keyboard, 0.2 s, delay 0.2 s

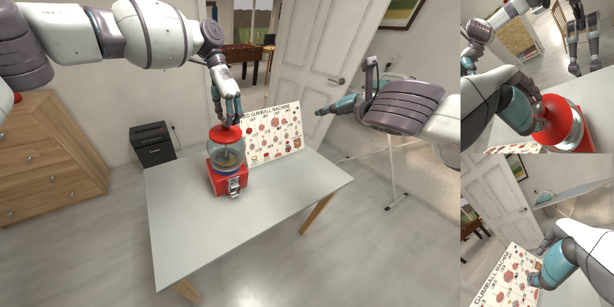R 335 236 493, -35 57 74, 90 0 43, 27, tips 21 25 153, 22 92 155, 9 54 93. L -18 276 510, -2 100 1, -64 -2 77, 39, tips 22 -28 153, 33 -88 155, 9 -88 155. Base. Head 0 41. Camera 1377, 0 66 75, 100 0 0

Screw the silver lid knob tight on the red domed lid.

L> q22 x10 thumb 0 -4 0 index 0 4 0 middle 0 5 0
